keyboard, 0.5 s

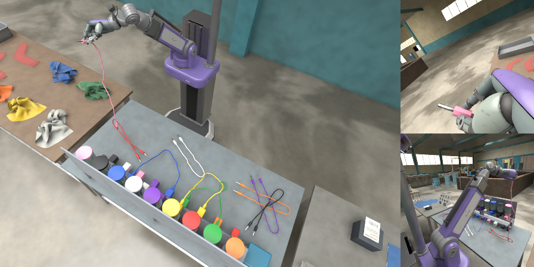R -472 609 894, -44 43 -79, -87 0 49, 0, tips 15 39 121, 16 62 122, 7 33 70, -8 28 64, -17 31 56. Base. Camera 1309, 5 83 56, 100 -6 0

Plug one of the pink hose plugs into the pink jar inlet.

> r1
